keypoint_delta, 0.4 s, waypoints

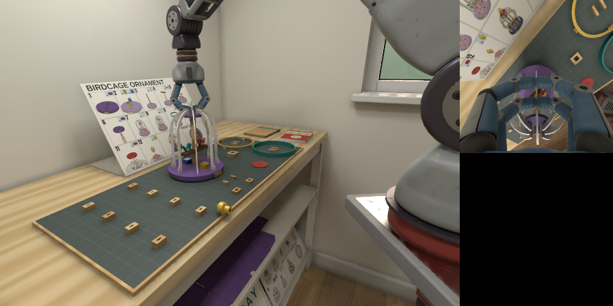R -122 134 774, 0 100 0, 98 0 21, 0, tips 19 -8 130, 18 6 130, -18 8 131, -18 -7 131. Base. Camera 1105, -1 33 95, 100 2 0

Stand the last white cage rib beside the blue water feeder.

R501504500500500501500500500t500501499i500499499m500497498r500503498 B500500500
